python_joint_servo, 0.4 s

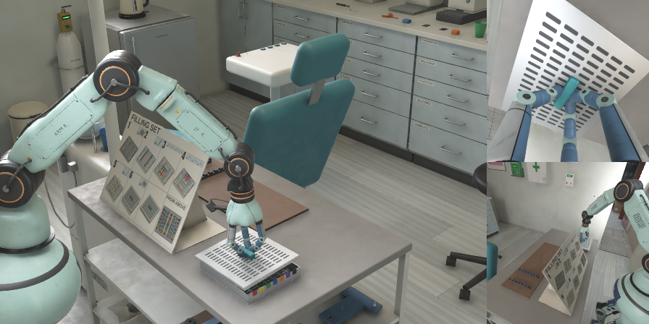R joints 40 38 93 3 42 -42, 413 -367 72, 2 -5 -100, 100 -1 2, 9, tips 0 -18 147, 6 8 142, -6 8 143. Torso joints 305. Base. Camera -466 -1467 1015, 56 70 -44, 77 -63 -3
arm.servo_j([0.702, 0.668, 1.618, 0.055, 0.733, -0.731])
arm.gripper.move(0.009)
arm.move_thumb(0.000, -0.018, 0.147)
arm.move_index(0.006, 0.008, 0.142)
arm.move_middle(-0.006, 0.008, 0.143)
torso.move(0.305)
base.move(0.000, 0.000, 0.000)

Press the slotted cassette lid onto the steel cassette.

arm.servo_j([0.702, 0.692, 1.604, 0.055, 0.723, -0.732])
arm.gripper.move(0.000)
arm.move_thumb(0.000, 0.005, 0.134)
arm.move_index(-0.009, -0.005, 0.130)
arm.move_middle(0.010, -0.006, 0.129)
